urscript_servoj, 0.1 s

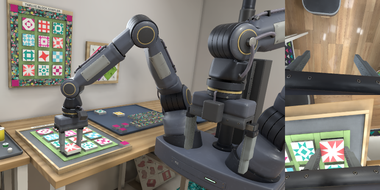R joints -19 45 -59 99 27 47 43, 448 -372 47, 0 0 -100, 100 3 0, 56. L joints -16 15 1 100 -20 72 25, 415 164 229, 0 0 -100, 0 100 0, 110. Torso joints 502. Base. Camera 829 351 421, -70 -69 -19, -71 70 9
servoj([-0.3322, 0.7825, -1.0313, 1.7250, 0.4797, 0.8128, 0.7516]) # right
rq_move(125) # right
servoj([-0.2851, 0.2622, 0.0234, 1.7494, -0.3567, 1.2599, 0.4404]) # left
rq_move(0) # left
set_torso([0.502])
set_base([0.000, 0.000, 0.0000])

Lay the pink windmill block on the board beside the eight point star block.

servoj([-0.3084, 0.8005, -1.0094, 1.7241, 0.4940, 0.7911, 0.7416]) # right
rq_move(137) # right
